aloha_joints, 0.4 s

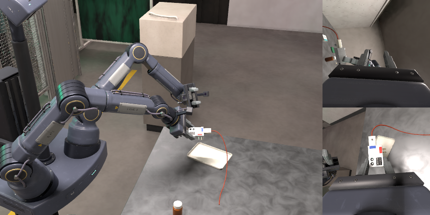R joints -44 55 1 70 -11 26 32, 533 269 165, 40 57 -72, 38 -82 -43, 39. L joints 57 38 16 87 85 100 -51, 501 393 262, 54 -71 46, -37 30 88, 44. Torso joints 483. Camera 936 -812 951, -39 77 -50, 90 45 0
[0.999, 0.661, 0.286, 1.514, 1.484, 1.743, -0.887, 0.40, -0.761, 0.956, 0.017, 1.223, -0.194, 0.461, 0.551, 0.36, 0.483]

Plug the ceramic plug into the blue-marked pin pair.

[1.097, 0.681, 0.274, 1.221, 1.383, 1.860, -0.666, 0.40, -0.972, 1.281, -0.198, 0.804, -0.278, 0.791, 0.727, 0.00, 0.483]
